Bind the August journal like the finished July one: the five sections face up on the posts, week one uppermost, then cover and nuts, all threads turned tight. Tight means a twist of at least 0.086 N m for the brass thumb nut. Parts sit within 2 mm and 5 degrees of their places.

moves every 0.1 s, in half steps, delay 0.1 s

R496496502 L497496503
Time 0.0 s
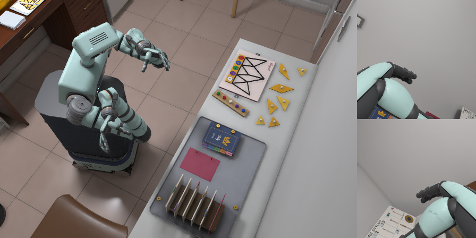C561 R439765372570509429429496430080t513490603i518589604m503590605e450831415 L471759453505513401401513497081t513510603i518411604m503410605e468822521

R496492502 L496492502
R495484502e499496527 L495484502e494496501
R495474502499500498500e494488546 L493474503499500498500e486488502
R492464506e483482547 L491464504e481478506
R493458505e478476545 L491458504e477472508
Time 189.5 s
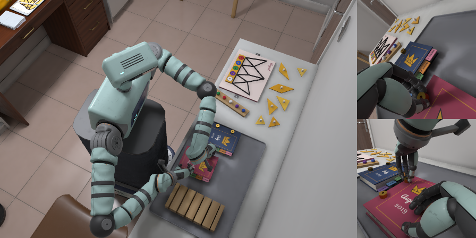C561 R501851381509570570599499489022t513522604i520557605m506557605e425796304 L532851394500600500435500424009t513471604i521451605m506449606e526790447

Rm498507503
L499496503499500498500
Lt499489497i499504499m499506498
Lt500498500i500501500m500501500
Lt500501500i500499500m500499500
L499498503t500501500i500499500m500499500
Lt499502499i500498499m500498499
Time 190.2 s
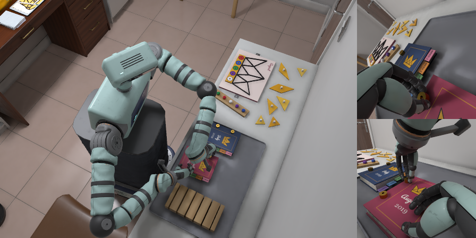C561 R501851381509570570599499489022t513522604i520557605m505557606e425796304 L532850394500600500434500425012t514473605i522449606m506447606e526791447

Rm499507502 Lt499502500i500497500m500497500
Lt499505500i500494500m500495500
Li499494500
Lt500503500i499497500m500498500
Li499499500m500500499
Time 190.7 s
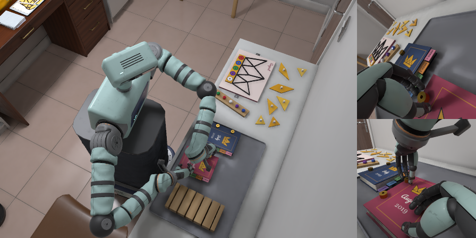C561 R501851381509570570599499489022t513522604i520557605m505557605e425796304 L531851394500600500434500425023t513478605i521443605m506442606e526791447

L501496502500492500500i499500500
L499496503500474500500
L499496503500450500500
L501494502500422500500
Rm500507502 L498494501500404500500
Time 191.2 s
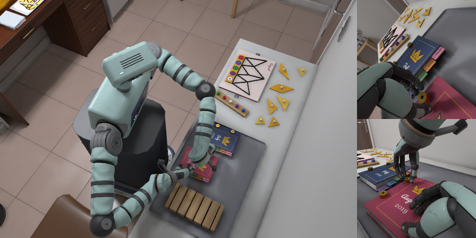C561 R501851381509571570599499489022t513522604i520557605m505557605e425796304 L531850394500600500457500410023t513478605i520443605m506443605e524788444

L498496501500398500500
L500496500500396500500e478510479
Rm499507503 L498494501498396501500e495548502
L500498504498396501500e507558521
Rm499506503 L503502507500396500500
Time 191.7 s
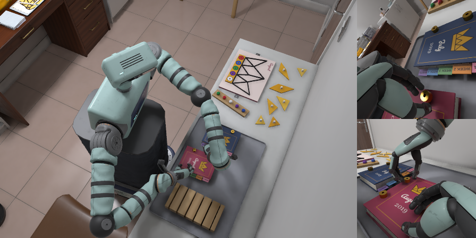C561 R501851381509570570599499489022t513522604i520557605m506558605e425796304 L531850393500600500552500414023t513478605i520443605m506443605e519789438

L500500504500396500500
L499496503500396500500
L499496503500396500500e547534582
L501498502498396501500
L502498504498396501500
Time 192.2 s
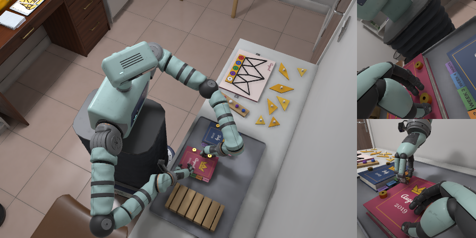C561 R501851381509571570599499489022t513522604i520557605m506557605e425796304 L531850394500600501600500497023t513478605i520443605m506443605e529796454

Rm499507502 L500498504498396501500
L499498503498396501500
L501496502497396499500
L499496503497398499500
L498498501497398499500
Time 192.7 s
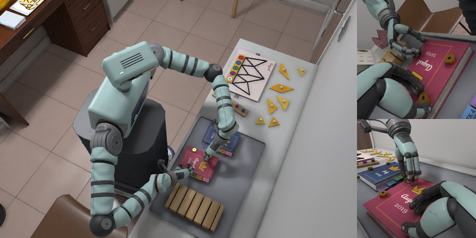C561 R501851381509571570599499489022t513522604i520557605m506557605e425796304 L532850394500600501564499577023t513478605i520443605m506443605e536802481

Rm498506502 L498498501498396501500
L496498502498396501500
L496498502500396500500
Rm499506503 L498496501500394500500
L500496500497394499500
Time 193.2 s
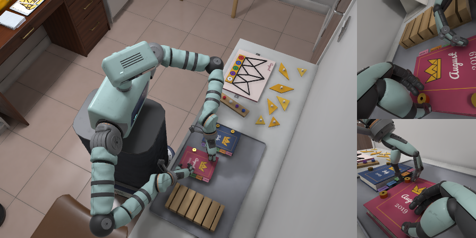C561 R501851381509571570599499489022t513522604i520557605m505558605e425796304 L531850394499600501463499593023t513478605i520443605m506443605e538798489

L500500500499394498500
L501500502500402500500
L501500502501418497500
L501500502501440497500
L501498502502470499500
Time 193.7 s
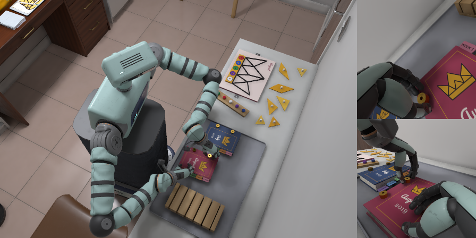C561 R501851381509571570599499489022t513522604i520557605m505557605e425796304 L532850394500600499407500536023t513478605i520443605m506443605e535803474

L499498503
hold
hold
Lt500495500i500504500m500504500
Rm499506502 Li500505500
Lt500495500m500504500
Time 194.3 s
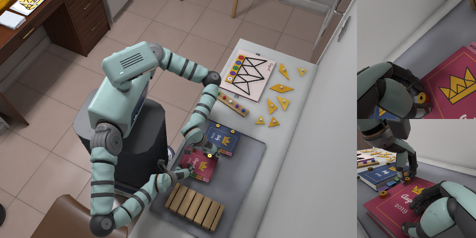C561 R501851381509571570599499489022t513522604i520557605m505557605e425796304 L532851394500600499403500524022t513478605i520444605m506444605e534802470

Lt500495500i500505500m500505500
Lt500501500i500505500
Lt500501500i500505500m499500500
Lt500493498i499502499m500502499
Lt501484495i499504498m500505497
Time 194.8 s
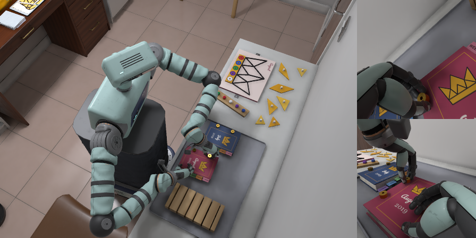C561 R501851381509570570599499489022t513522604i520557605m505557605e425796304 L532850394500600499403500524013t513475605i520450606m505448605e534802470

hold
Li499506498m499506498
Rm499505502 L501498502500506500500
L501498502500524500500
L501498502500550500500t502486496
L501498502500578500500t502484495i499506498m500506497
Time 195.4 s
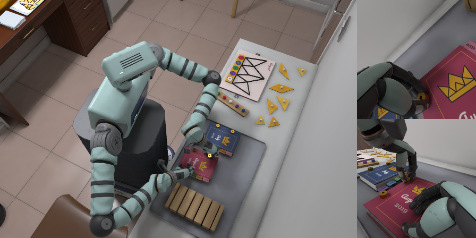C561 R501851381509570570599499489022t513522604i520557605m505558605e425796304 L531851394500600500405500531010t513472604i520450605m505449605e534803472

L501498502500598500500t502483494i499507498m500507497
L500498500498606501500t501482493i498508497m500508496
L498498501498606501500
L498498501498606501500
L500498500498606501500
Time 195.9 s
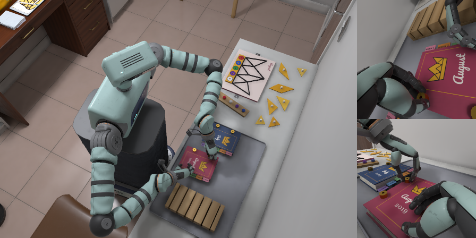C561 R501851381509571570599499489022t513522604i520557605m505557605e425796304 L531851394500600501464499593009t514471604i520451605m504449605e537800488

L500498500498604501500
L500498500498604501500
L499498498498606501500
L499498498498606501500
L497498499500606500500
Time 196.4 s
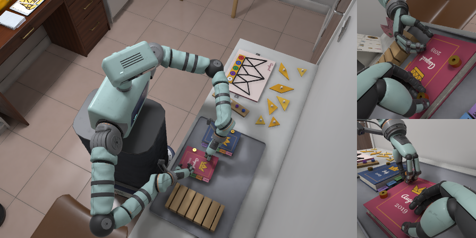C561 R501851381509571570599499489022t513522604i520557605m505557605e425796304 L532851395500600500558500582009t514471604i520451605m504449604e537799483

Rm500505503 L496498500500606500500t499482493m501507497
L496498500500606500500
L496498500500606500500
L496498500502606499500
L496498500501606497500
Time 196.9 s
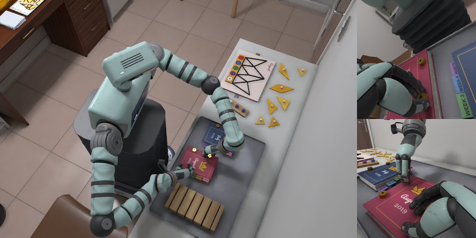C561 R501851381509571570599499489022t513522604i520557605m506557605e425796304 L532851394499600500600501506009t514472604i520451605m505449604e530798458

Rm499506502 L495498502499606498500
L496498502500606500500e456482441
Rm498506502 L496498502501606497500e470474456
L496498502501606497500e486470478
L496498502500606500500e499470492
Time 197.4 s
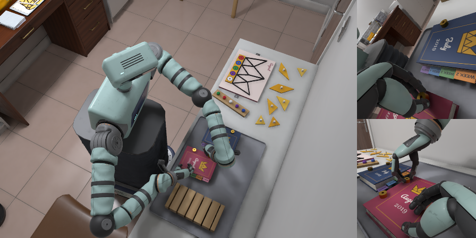C561 R501851381509571570599499489022t513522604i520557605m506557605e425796304 L532851394500600500551500414009t514472604i520451605m505449605e520792440

L497498503500606500500e511476506
L499498503500606500500e520486520
L499498503500600500500
L497498503500584500500t498482493e523514532
L499498503499560498500
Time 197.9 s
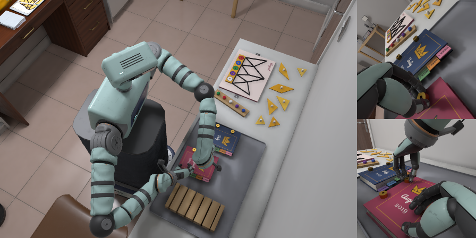C561 R501851381509570570599499489022t513522604i520557605m505558605e425796304 L532851394499600500457500410009t514472604i520450605m505449605e524787443

L499498503499530498500
hold
hold
Lt500489496i499505498m500505498
Lt500498500i500501500m500501500
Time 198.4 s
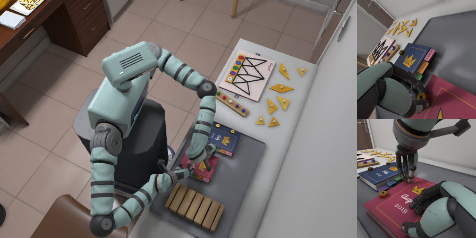C561 R501851381509570570599499489022t513522604i520557605m505557605e425796304 L532851394500600500434500425011t513473605i520450605m505449605e526789447

Lt500501500i500499500m500499500
Rm499505502 Lt500501500i500498500m500498500
Lt500501500i500498500m500497500
Lt500502500i500497500m500497500
Lt500505500i500495500m500496500
Li500495500
Lt500503500
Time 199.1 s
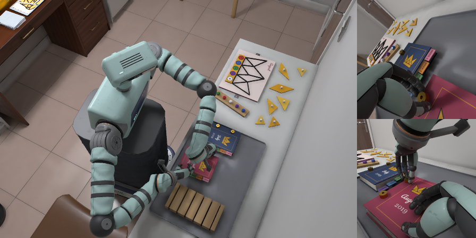C561 R501851381509571570599499489022t513522604i520557605m505557605e425796304 L532851394500600500434500425019t513477605i520445605m505445605e526789447

hold
L498498501500492500500
L499496503500474500500
L501494502500450500500
L501494502501422502500
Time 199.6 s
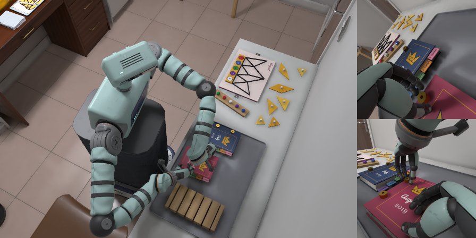C561 R501851381509571570599499489022t513522604i520557605m505557605e425796304 L532851394500600500445500416023t513479605i520443605m505443605e525788445

L498496501500404500500
L498496501500398500500
L498496501498396501500e484514483
L498496501498398501500e498548505
L500498504500396500500e510558522
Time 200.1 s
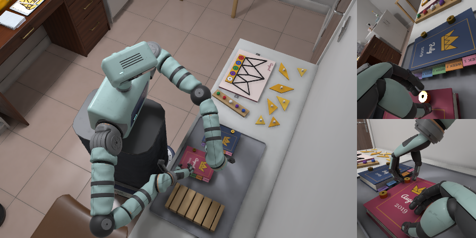C561 R501851381509570570599499489022t513522604i520557605m505557605e425796304 L531850394500600499534500406023t513479605i520443605m505443605e519785437

L502500505502396499500
L500498504500396500500
L499496503500396500500
L499498503498396501500e549528586
L499498503498396501500
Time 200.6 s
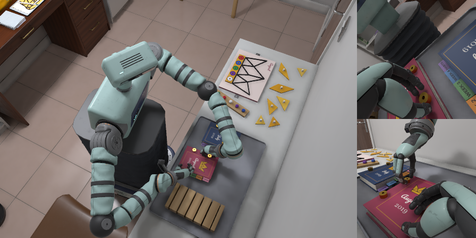C561 R501851381509570570599499489022t513522604i520557605m505557605e425796304 L531850394500600501597500478023t513479605i520443605m505443605e527793449

L500498504498396501500
L501498502498396501500
L501498502498396501500
L499496503499396498500
L499496503499398498500
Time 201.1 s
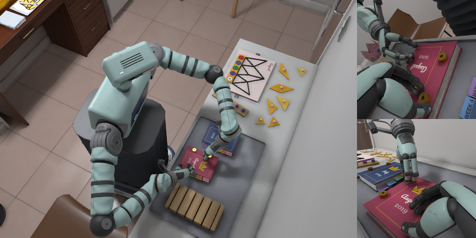C561 R501851381509571570599499489022t513522604i520557605m505557605e425796304 L532850394500600501571499570023t513479605i520443605m505443605e536799476

L499498503497396499500
L496498502497396499500
L495498502498398501500
L496498502498396501500
L500496500498394501500
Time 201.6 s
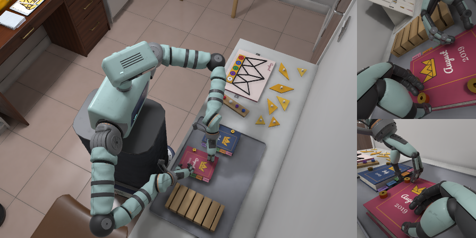C561 R501851381509571570599499489022t513522604i520557605m505557605e425796304 L531851395500600502482499598023t513479605i520443605m505443605e539792489

L501496497497394499500
L502500499499394498500
L500500500501400497500
L501500502502418499500
Rm499504502 L501500502502442499500
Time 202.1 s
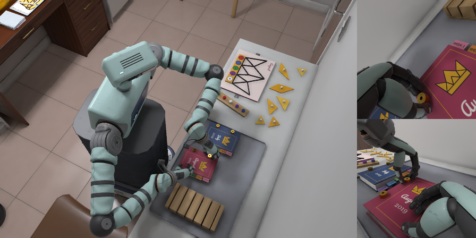C561 R501851381509571570599499489022t513522604i520557605m505557605e425796304 L532851394500600500409500542023t513479605i520443605m505443605e537797475

L499498503501470497500
hold
L499498503
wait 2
Lt500497500i500501500m500501500
Lt500494500i500505500m500504500
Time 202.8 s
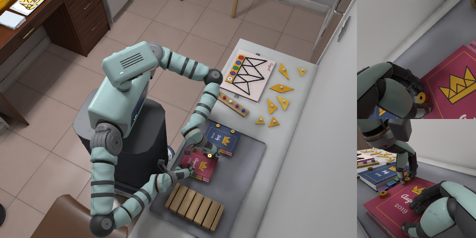C561 R501851381509571570599499489022t513522604i520557605m505557605e425796304 L532851394501600500403501523023t513479605i520443605m505443605e535796469

Lt500494500
Lt500494500i500505500m500504500
Lt500499500i500505500m500504500
Li500505500m500504500
Lt500496499i500501500m500501500
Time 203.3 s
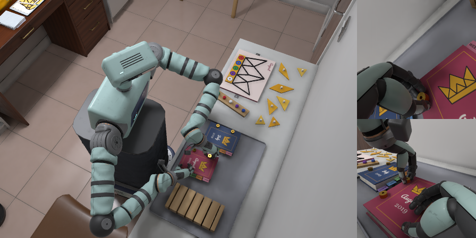C561 R501851381509571570599499489022t513522604i520557605m505557605e425796304 L532851394501600500403501523013t513474605i520449605m505448605e535796469

Lt501488496i499503498m500503498
Lt502481493i498505497m500506497
Lt502479492i498507497m499508496
Lt501481493
L501498502500516500500
L501498502500536500500
L501496502501564502500
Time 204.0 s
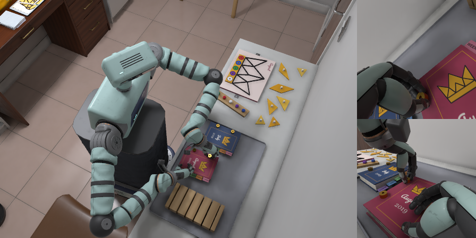C561 R501851381509570570599499489022t513522604i520557605m505558605e425796304 L531851394501600500404500528009t513471604i519450605m504449605e535797470

L501498502499590503500
L501498502498604501500e512492573
L501496502498606501500
L498498501498606501500
L501498502498606501500
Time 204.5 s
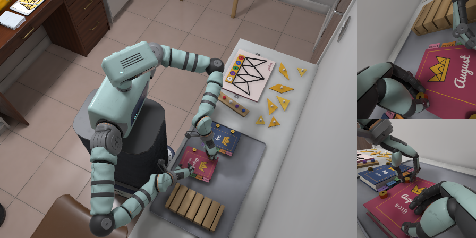C561 R501851381509571570599499489022t513522604i520557605m505557605e425796304 L531851394500600501454499589009t514471604i519450605m504449604e538795486

L503496501498604501500
L502496499498602501500t499483494
L501496497498602501500
L499496498498604501500
L497496499499606503500
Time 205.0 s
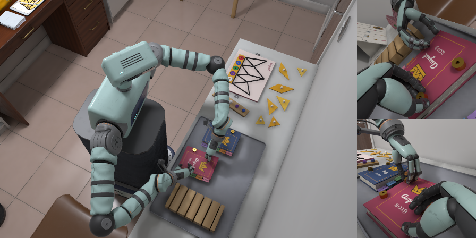C561 R501851381509571570599499489022t513522604i520557605m505557605e425796304 L532851395501600501547498588009t514471604i519450605m504449604e538794484

L497496499499606503500
L497496497498606501500
L495496498500606500500
L495496498500606500500
L496496500500608500500t498482493
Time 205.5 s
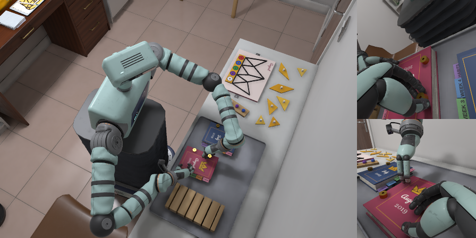C561 R502851381509571570599499489022t513522604i520557605m505557605e425796304 L532851395500600500600500508009t514471605i519450605m504449604e532797461

L496496500499608498500
L494496501499606498500
L494496501501606497500
L496496500502606499500e473476464
L496496500500606500500e492464482
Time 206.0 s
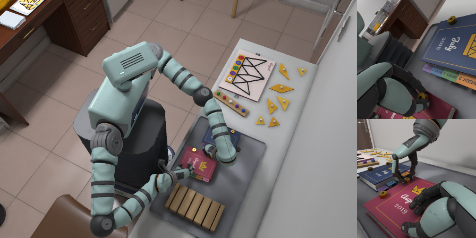C561 R501851381509570570599499489022t513522604i520557605m505557605e425796304 L532851394500600499561499421009t514472605i519450605m504449604e521794441

L495496502500606500500e506470499
Rm499505503 L495496504500606500500t497482493e516482512
L497496503500606500500e521490523
L496498502500594500500
L496498502500576500500
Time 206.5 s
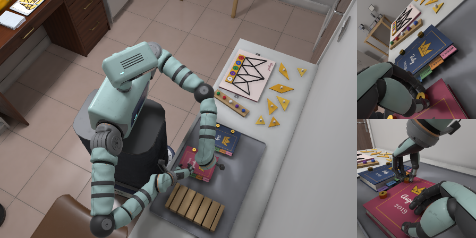C561 R501851381509570570599499489022t513522604i520557605m505557606e425796304 L532851394500600499466499406009t513471604i519450605m504449604e523787442

L497496503500548500500
Rm499505502
hold
hold
Rm499505501 Lt498489496i500505499m500505498
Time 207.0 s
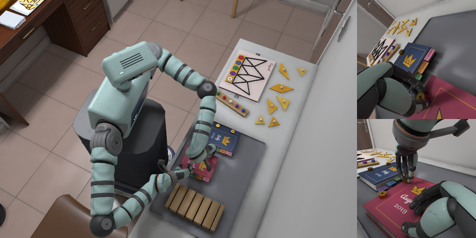C561 R501851381509570570599499489022t513522604i520557605m506557606e425796304 L532851394500600500434500425009t512471604i519450605m504448605e526790447

Lt500497499i500501499m500501499
Lt500501500i500499500m500499500
Lt500501500i499498500m500499500
Rm499505502 Lt500502500i499498500m500498500
Lt500502500i500497500m500497500
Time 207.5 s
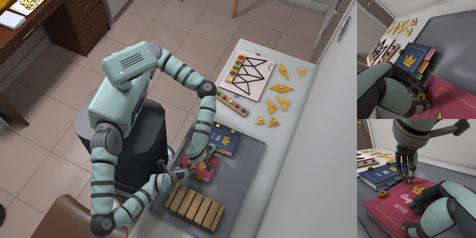C561 R501851381509570570599499489022t513522604i520557605m506557605e425796304 L532851394500600500434500425013t513473605i519448605m504447605e526790447

Lt500506500i500495500m500496500
Lt500505500i501495500
Li501498500m501499500
hold
L499498503500494500500
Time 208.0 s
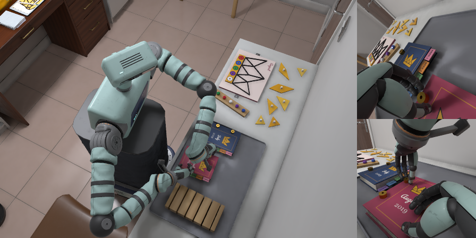C561 R501851381509570570599499489022t513522604i520557605m506558605e425796304 L532851394500600500434500425023t513479605i520443605m505443605e526790447

L499496503500478500500
Rm498504502 L500494500500454500500i500499501
L500494500500424500500
L499494503500404500500
L499494503500398500500t500499500
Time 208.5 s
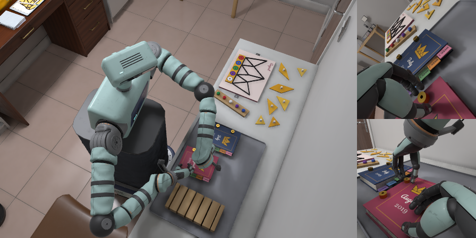C561 R501851381509570570599499489022t513522604i520557605m505558605e425796304 L531851394500600500474500404024t513479605i520443606m505443605e523786442

L498496501500396500500
L498496501498396501500e497536499
Rm499504502 L498496501498398501500e511554521
L502500505500396500500
L502500504500396500500
